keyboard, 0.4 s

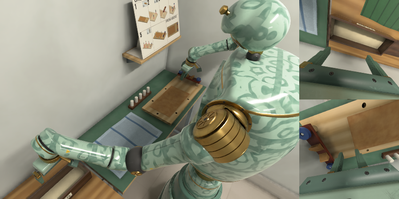R 288 764 1106, -16 98 10, -61 -2 -79, 36. L -324 702 366, -22 97 13, -49 1 -87, 110. Base. Camera 882, 4 67 74, 100 -6 0

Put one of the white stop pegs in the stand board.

R> a94 f8 s29 i4 q7 j6
